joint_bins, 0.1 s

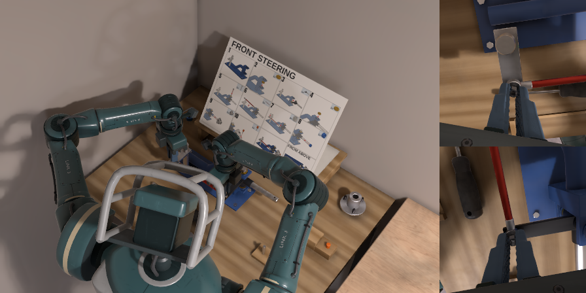R joints 113 -3 -118 78 -60 69 -11, 457 63 117, 1 0 -100, 99 -17 1, 9. L joints 100 49 -102 93 -83 86 10, 497 260 120, 0 0 -100, -54 -84 0, 9. Torso joints 376. Base. Camera -497 -378 1533, 59 28 -76, 46 -89 2

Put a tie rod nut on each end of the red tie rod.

133 125 121 128 137 124 168 0 127 128 130 128 127 129 83 0 128 128 128 128
